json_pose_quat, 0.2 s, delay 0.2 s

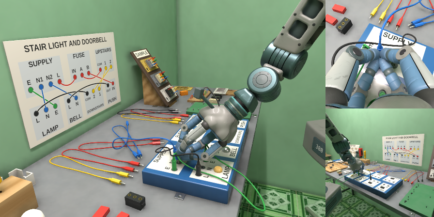R 506 -99 73, 75 -12 -66, -57 -62 -54, 2, tips 0 -12 158, 13 0 159, 0 9 157, -10 0 157. Base. Camera 651 449 396, -16 -93 -33, -98 18 -5
{"arm": {"position": [0.506, -0.099, 0.073], "rotation": [0.128, -0.808, 0.418, -0.395], "gripper": 0.002, "thumb": [0.000, -0.012, 0.158], "index": [0.013, 0.000, 0.159], "middle": [0.000, 0.009, 0.157], "ring": [-0.010, 0.000, 0.157]}, "base": [0.000, 0.000, 0.000]}

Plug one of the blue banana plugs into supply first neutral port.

{"arm": {"position": [0.501, -0.098, 0.072], "rotation": [0.127, -0.809, 0.418, -0.393], "gripper": 0.000, "thumb": [0.000, 0.003, 0.150], "index": [-0.008, 0.000, 0.146], "middle": [0.000, -0.008, 0.146], "ring": [0.008, 0.000, 0.146]}}
